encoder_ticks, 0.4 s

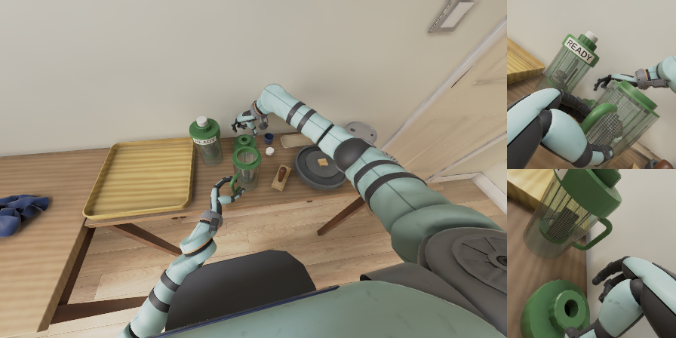R joints 61 30 -40 65 90 -74 -3, 616 -94 84, 0 0 -100, 57 82 0, 44, tips 13 1 100, 13 78 101, 5 36 62. L joints -3 13 -42 116 -31 -23 132, 384 -31 90, 38 -92 -9, -92 -38 0, 35, tips 13 -16 104, 17 -63 105, 3 -63 105. Torso joints 268. Base. Camera 119 -16 564, 55 -13 -82, -21 -98 2
2748,2392,1594,2792,3075,1211,2010,44,13,1,100,13,78,101,5,36,62,2011,2192,1574,3371,1698,1791,3551,35,13,-16,104,17,-63,105,3,-63,105,268,0,0,2048

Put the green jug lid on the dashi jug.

2746,2390,1594,2789,3074,1215,2002,44,13,0,100,12,78,101,5,36,62,2012,2190,1574,3369,1698,1789,3551,35,13,-16,104,17,-64,105,3,-63,105,268,0,0,2048
